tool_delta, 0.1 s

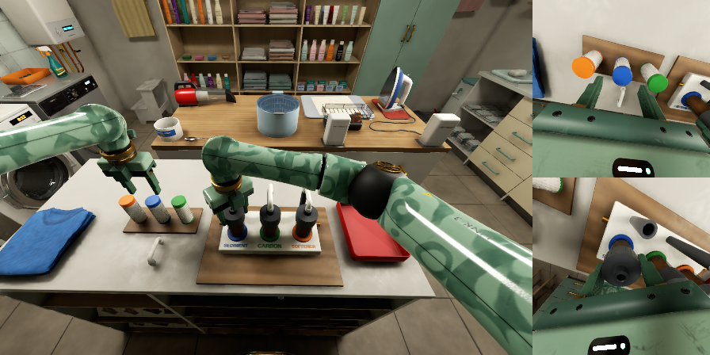R -89 458 313, 0 100 0, 80 0 60, 57. L -350 427 377, 0 100 0, 100 0 -2, 62. Base. Head 0 45. Camera 590, 0 71 71, 100 0 0

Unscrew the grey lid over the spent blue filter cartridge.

R498499503499499439490 L500500500500500500500 B500500500 E499500
